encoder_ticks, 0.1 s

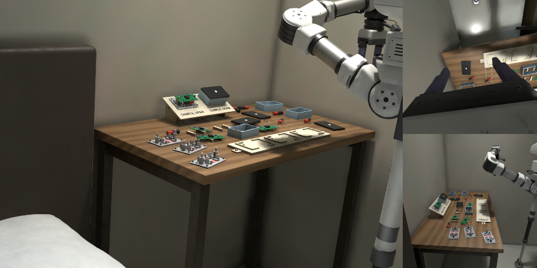R joints -9 112 66 108 61 104 70, 494 -320 257, 0 0 -100, -3 100 0, 99. Torso joints 528. Base. Camera -402 1391 480, 67 -70 -27, -70 -71 9
1948,3321,2797,3278,2741,3233,2849,99,528,0,0,2048

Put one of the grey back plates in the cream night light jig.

1854,3304,2776,3353,2730,3222,2784,59,528,0,0,2048
